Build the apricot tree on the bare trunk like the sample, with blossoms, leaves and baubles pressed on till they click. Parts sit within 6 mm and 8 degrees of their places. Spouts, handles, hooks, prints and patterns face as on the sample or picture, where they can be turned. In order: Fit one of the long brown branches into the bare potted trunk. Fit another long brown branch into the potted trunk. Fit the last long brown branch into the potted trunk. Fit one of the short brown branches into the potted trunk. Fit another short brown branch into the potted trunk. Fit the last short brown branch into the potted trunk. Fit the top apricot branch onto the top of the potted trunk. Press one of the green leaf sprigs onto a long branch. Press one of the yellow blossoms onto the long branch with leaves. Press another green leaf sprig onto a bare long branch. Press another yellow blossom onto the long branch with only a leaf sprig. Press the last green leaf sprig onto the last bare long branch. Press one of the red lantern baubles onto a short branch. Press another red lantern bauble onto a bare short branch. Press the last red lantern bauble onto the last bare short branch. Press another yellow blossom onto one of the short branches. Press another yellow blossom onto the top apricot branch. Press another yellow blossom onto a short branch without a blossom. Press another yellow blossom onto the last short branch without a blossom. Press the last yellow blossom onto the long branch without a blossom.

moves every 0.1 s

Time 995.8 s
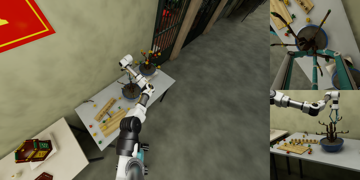C559 R486740438504600492527506596010t500489699i510506699m491505699e529687364 E417558

R500506498
R500504498
R500503498t500511497i486490494m515490494
Rt500513496i484489492m517489493
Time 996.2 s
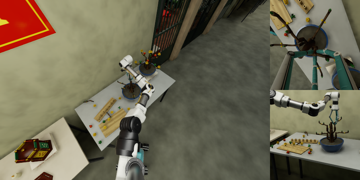C558 R486741438504600493527506596009t500488699i510506699m491505699e529687364 E417558

Rt500515495i482488491m519488492
hold
Ri482489492
R500502498t500517494i480487491m521488491
R500505498t500518494i479487490m521487490
R500506498m522487490
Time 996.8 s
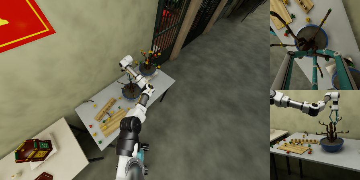C558 R486742438504600493527506596009t500488699i510505698m491504699e529687364 E417558

hold
hold
hold
R501510499t500519493i478486489
R501516499m523486489e500499500
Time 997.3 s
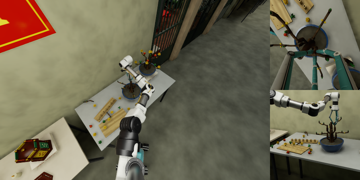C558 R485743438504600493527506596009t500488699i509505698m491504699e529687365 E417558

R501521498500500500500
R500523498
R500522498
R499518499t500519493i478487490m525486489
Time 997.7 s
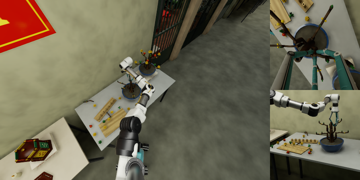C558 R486747439504600493527505596008t500489699i509506698m491505699e529688365 E417558

R499512498
hold
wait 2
R499503498
R498499498t500514495i484489493m519489492
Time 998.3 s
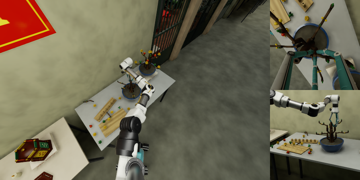C558 R486748439504600493527505596008t500489698i509506698m491505699e529688365 E417558

R498498498t500505499i494496498m506496498
Rt500499500i500501500m499500500
Rt500499500i501501500m499500500
Rt500498500i502501500m499501500
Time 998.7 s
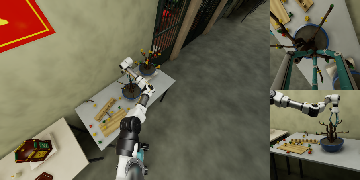C558 R486748438504600493527506596013t500488699i510508698m489506700e529688363 E417558

Rt500498500m499501500
Rt500495500i504502500m496503500
Ri504501500m495503499
Rt500496501i504501501m496503500
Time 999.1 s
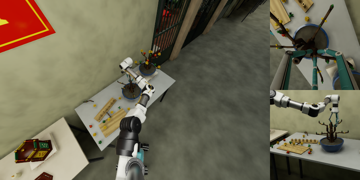C559 R485748437504600493527506596021t500483699i513509698m485509699e530688363 E417558

Rm498501500
Ri502501501
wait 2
R500491498
R499483498
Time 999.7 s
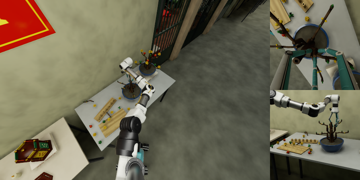C559 R486748437504600493527506596026t500481700i516510699m483510699e530688363 E417558

R495472494
R491464488501499501500t500497500i503501500m499501500
R485457478504498504500t500493500i507503500m494503500e507499497
R482454470508496508500i506503500e521500490
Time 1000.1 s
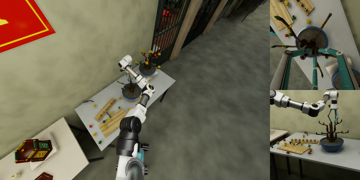C559 R483737435503600494526505596031t500478700i519511699m481511699e530688362 E417558

R478452462510494509500e523502488
R475453458510492508500m499501500e518504489
R471460452509491506500e512506491
R468472447508490504500e514500492
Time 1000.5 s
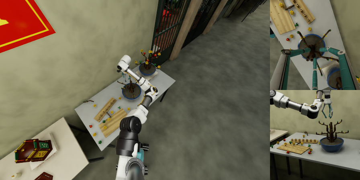C559 R474722423493600507518495598039t500474700i523513699m477513699e537690358 E417558

R467491442507489503500e517500490
R469507440507488501500e516503488
R471523441506488499500e514508487
R473532445506488498500e510511488
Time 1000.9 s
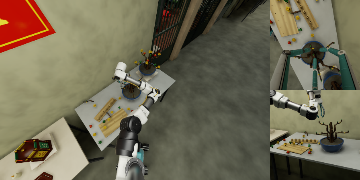C558 R464721407491599514507487599039t500474700i523513699m477513699e543691354 E417558

R475539448505488497500e506513489
R477544450504488496500
R478546452504487495500
R479548454503487494500
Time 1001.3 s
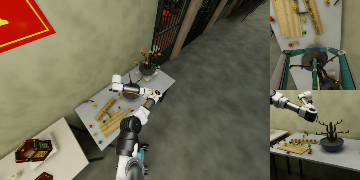C558 R455737388493598520491480597039t500474700i523513699m477513699e545694352 E417558

R480551456503487493500
R481553457503487492500e485503509
R482555460502487491500e478503513
R482556462501487490500
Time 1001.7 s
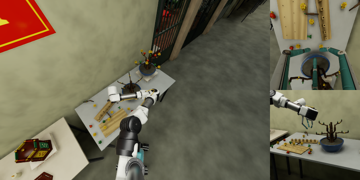C558 R449754374499597523474478594039t500474700i523513699m477513699e541694355 E417558

R483558465500487489500
R484557466500487489500
R483552469500488490500
R483545472499489492500
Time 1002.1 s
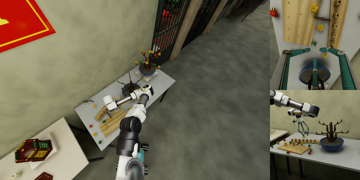C558 R444773363509597524458481589039t500474700i523513699m477513699e526689365 E417558

R481538476499491492500
R479529481498492493500e453501511
R474519487498493493500e460518501
R470513491498493494500e467531492
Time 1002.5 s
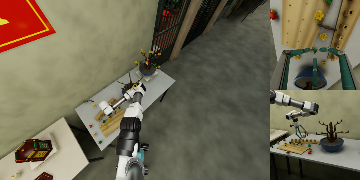C558 R439784357514596525449486585039t500474700i523513699m477513699e509690369 E417558

R466508499498493493500e467536488
R460504517498491492500
R455501535498490491500
R454499548497489490500
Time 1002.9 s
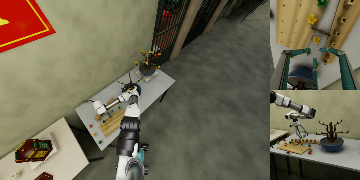C558 R425787361522595524439494579039t500474700i523513699m477513699e497702365 E417558

R457498554497490490500
R460497557497490490500
R462497557498491491500
R463496558498491491500
